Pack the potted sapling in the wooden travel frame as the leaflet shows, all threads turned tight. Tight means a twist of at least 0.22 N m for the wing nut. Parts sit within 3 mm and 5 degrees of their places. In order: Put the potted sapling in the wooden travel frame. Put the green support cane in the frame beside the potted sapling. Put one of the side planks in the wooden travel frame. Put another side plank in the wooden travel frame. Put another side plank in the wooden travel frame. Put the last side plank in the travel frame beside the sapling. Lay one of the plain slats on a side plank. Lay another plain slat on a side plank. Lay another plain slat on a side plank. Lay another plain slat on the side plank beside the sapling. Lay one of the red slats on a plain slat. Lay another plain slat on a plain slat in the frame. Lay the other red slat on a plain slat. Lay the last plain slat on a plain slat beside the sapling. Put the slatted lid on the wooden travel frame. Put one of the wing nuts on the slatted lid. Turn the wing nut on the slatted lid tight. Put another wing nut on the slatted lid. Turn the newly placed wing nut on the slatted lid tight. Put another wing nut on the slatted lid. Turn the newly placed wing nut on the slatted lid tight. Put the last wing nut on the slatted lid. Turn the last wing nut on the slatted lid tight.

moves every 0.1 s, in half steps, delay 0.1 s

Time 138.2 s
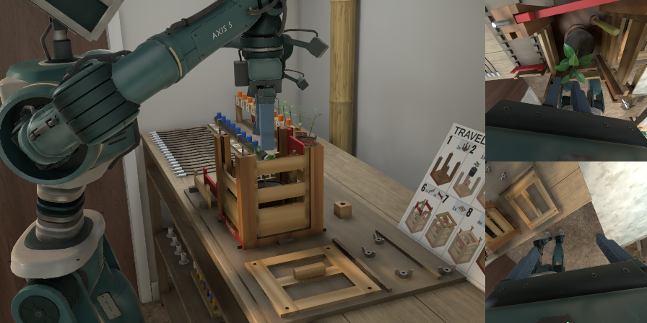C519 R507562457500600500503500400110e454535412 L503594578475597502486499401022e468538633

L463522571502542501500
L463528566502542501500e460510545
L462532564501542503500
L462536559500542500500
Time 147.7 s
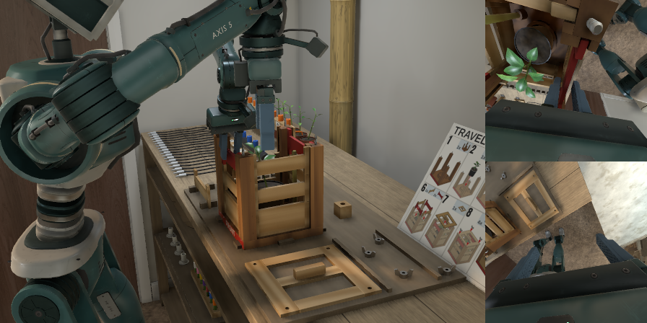C519 R507562457500600500503500400110e454535412 L488603562491597524405500468022e475534620

L494460504
L479468510
L461478521
L437484538e464486545
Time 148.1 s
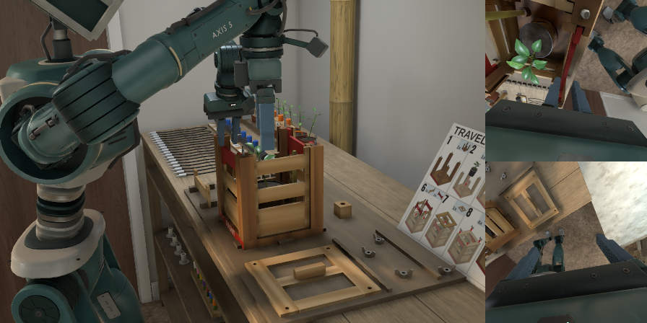C519 R507562457500600500503500400110e454535412 L485595564491597524405500468022e471531623

L419490556e451492563
L422508575e441510578
L436528589e434530588
L456550594e430548588
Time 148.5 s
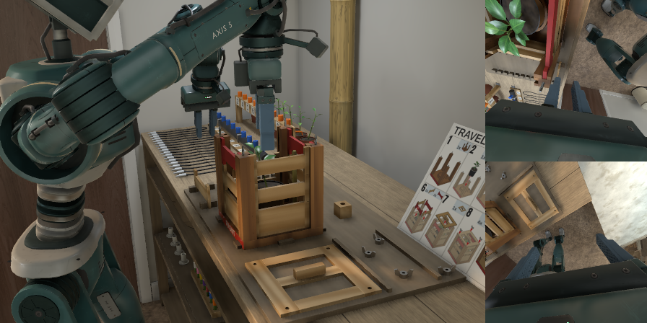C519 R507562457500600500503500400110e454535412 L470595578492597524405500468022e459533640

L473566596e426562582
L484576590
L490582587
L495588582
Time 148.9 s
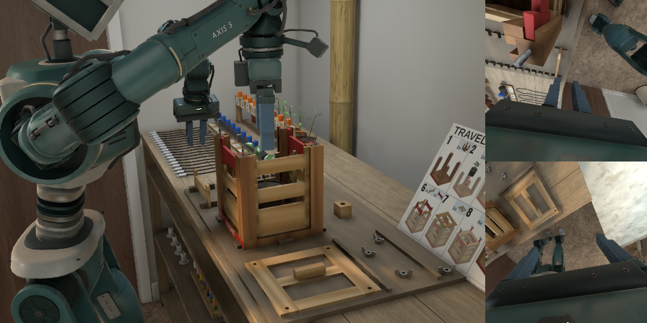C519 R507562457500600500503500400110e454535412 L465610598491597524405500467022e443547656

L497592579
L498590568
L498584555501500498500
L500566536
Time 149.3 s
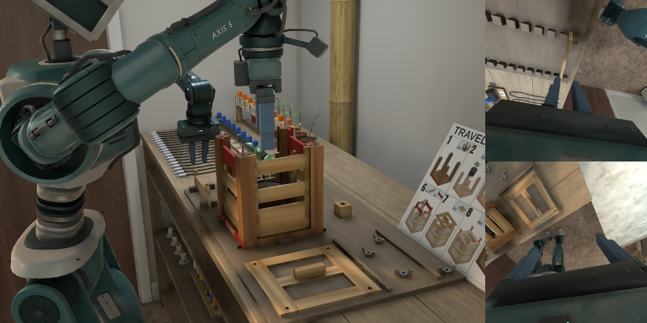C519 R507562457500600500503500400110e454535412 L464629614491597524406500467022e430559662

L501544521
L501522507
hold
L500500500
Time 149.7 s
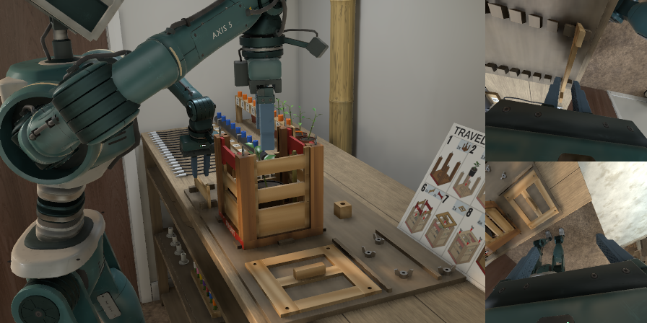C519 R507562457500600500503500400110e454535412 L464637617492597525406500467022e429561663

hold
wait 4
L500510500
L498522499e506510501
L498530499e509516500
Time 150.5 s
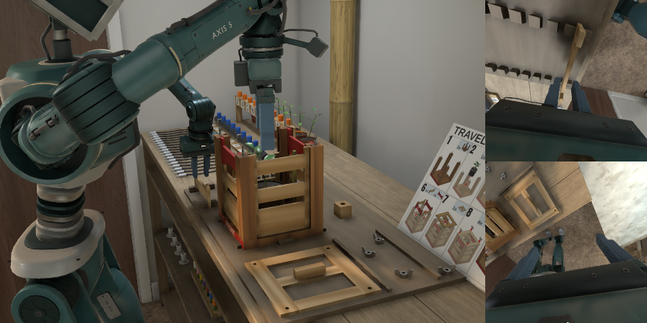C519 R507562457500600500503500400110e454535412 L464639617492597525406500467022e429561662

L500534500e511514496
L500530500
L500524500500500500478
L500514500
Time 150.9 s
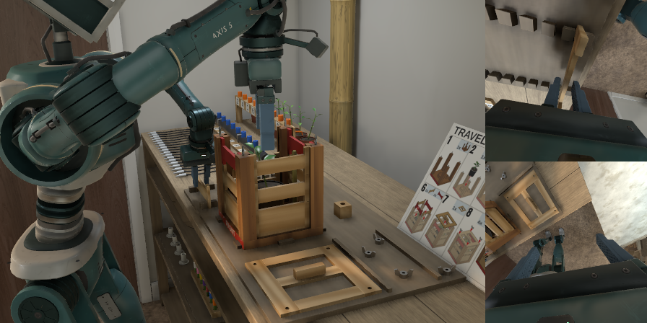C519 R507562457500600500503500400110e454536413 L464645617492597525406500467022e431564662

hold
hold
hold
hold
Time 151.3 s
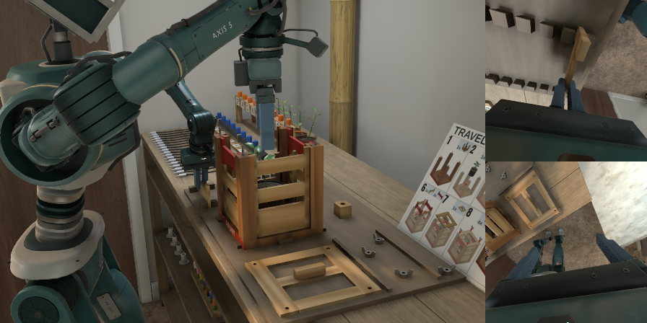C519 R507562457500600500503500400110e454536413 L464647617492597525406500467007e432564662

L500496500
L500480500
L501462498500498500500
L504442496500490500500
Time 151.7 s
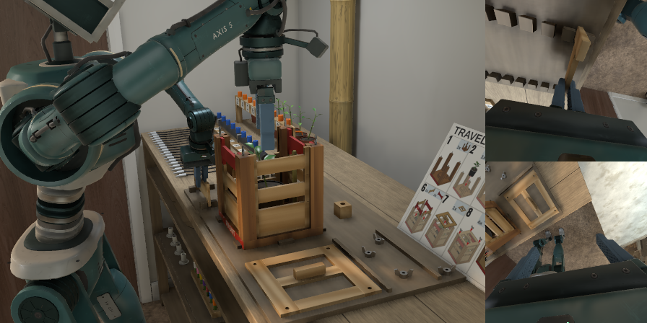C519 R507562457500600500503500400110e454536413 L464642617492597525406500467007e430563662

L511426492500482500500
L520422487500474500500
L527426482500466500500
L533428478500460500500
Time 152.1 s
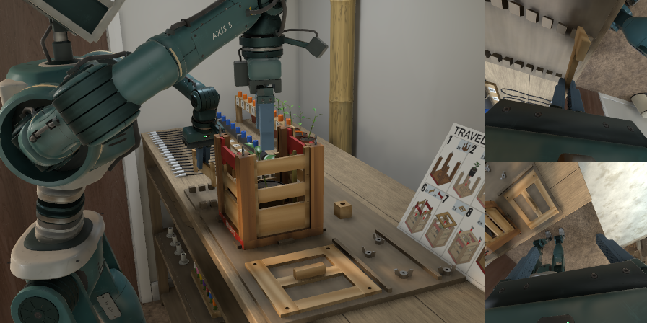C519 R507562457500600500503500400110e454536413 L468626615488597522414500450007e431559662

L535428475500456500500
L537430474500450500500
L538432472500446500500
L539432470500446500500e538464481
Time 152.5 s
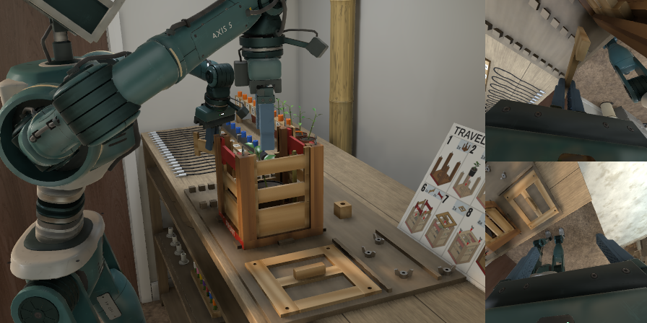C519 R507562457500600500503500400110e454536413 L475611609480597516438500422007e440554658

L542434469500444500500
L545436469500444500500
L545438467500444500500
L546440465500446500500
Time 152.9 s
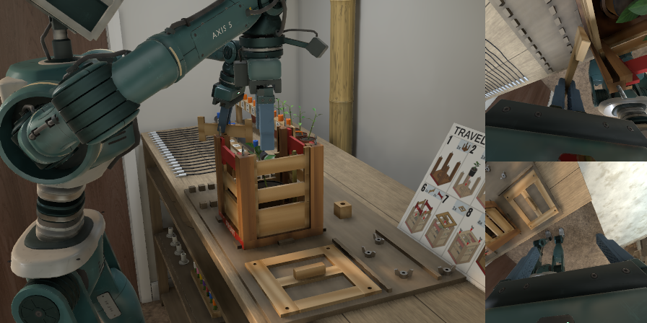C519 R507562457500600500503500400110e454535412 L485596602475597506475500403007e448546653

L548444466500450500500
L549448464500454500500e533468469
L550452462498458499500e529464468
L545456467499464497500e529472468
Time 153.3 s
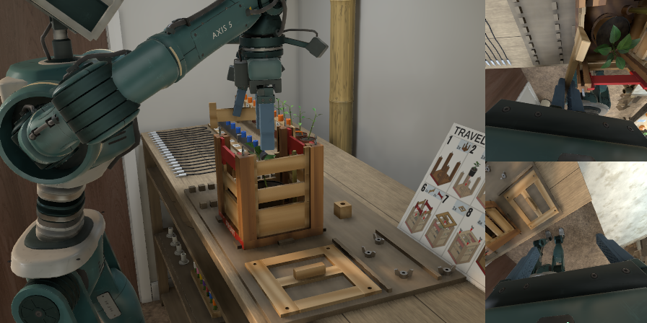C519 R507562457500600500503500400110e454535412 L495584593474597496510499401007e455540646

L538464472501470498500
L525490481500480500500
L513514491500486500500
L506530496500488500500
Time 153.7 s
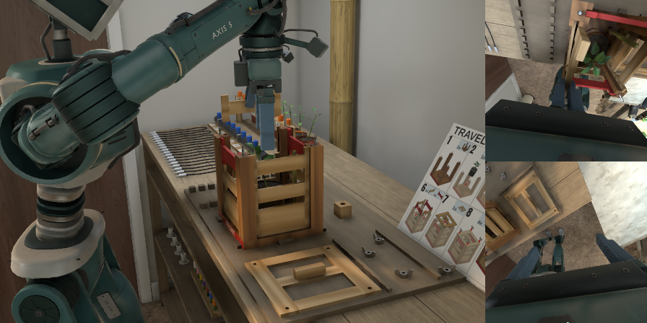C519 R507562457500600500503500400110e454535412 L501581589475597492527499404007e459538642

L501534498498488499500
L500524500
L499508502500498500500
L500500500
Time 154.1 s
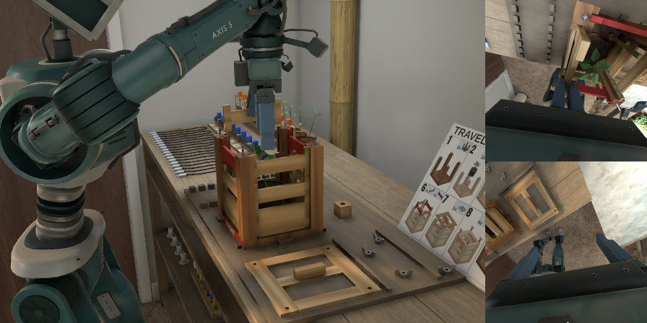C519 R507562457500600500503500400110e454535412 L501586589476597490532499405007e459540643

hold
hold
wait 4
L500508500
L500516500
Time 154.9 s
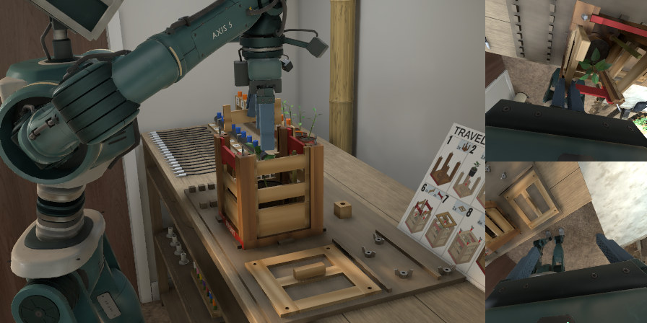C519 R507562457500600500503500400110e454535412 L501587589476597491532499405007e459540643

L500518500
L500516500
L500512500
hold
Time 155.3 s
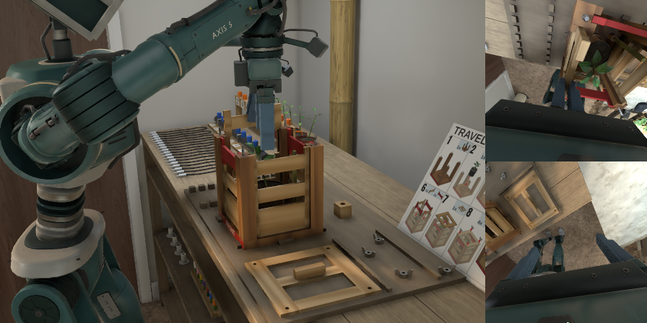C519 R507562457500600500503500400110e454535412 L501590589476597491532499405007e459541644

hold
hold
L500514500500500500508
L500532500
L500548500
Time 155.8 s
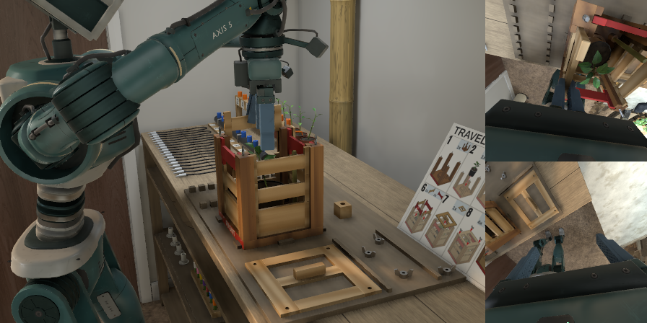C519 R507562457500600500503500400110e454535412 L501592589476597491532499405007e459543644

L500554500e504514502
L500548500
L500536500
L499528502
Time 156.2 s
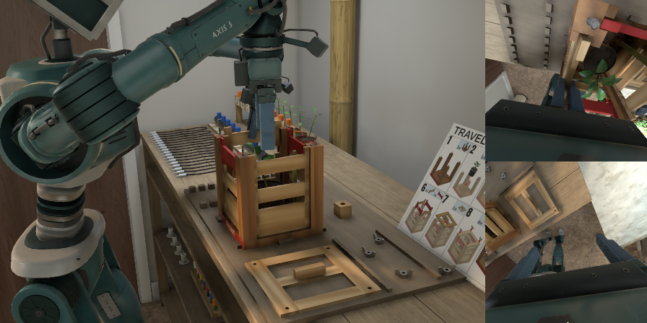C519 R507562457500600500503500400110e454535412 L501603589476597491532499405007e460546645

L500522500
L500512500
hold
hold
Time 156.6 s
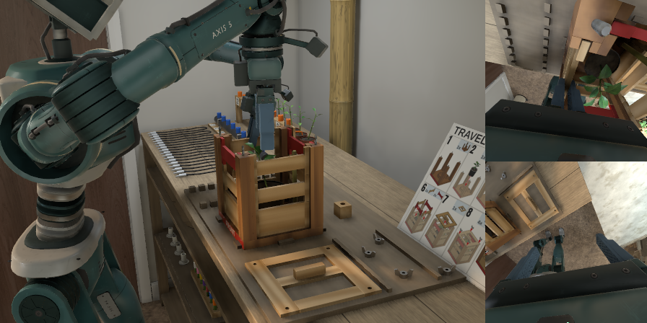C519 R507562457500600500503500400110e454535412 L501606589476597491532499405007e460547645

R501518503500500500460 L500502500500502500515
R504538506500500500460 L500498500
R510560516500500500460
R515572528501498503460 L500492500
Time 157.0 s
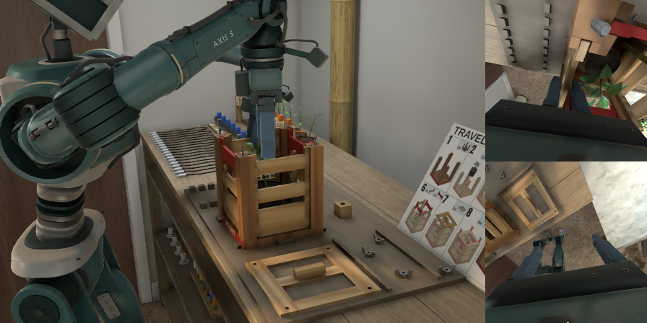C519 R508569459500600500502500400088e455538412 L501606589476597491531499405022e460547645

R520572537500496504460 L500480500
R520564541500494504460 L500466500
R521560544499492506466 L499458502
R522560542500490509500e539508533 L495456506
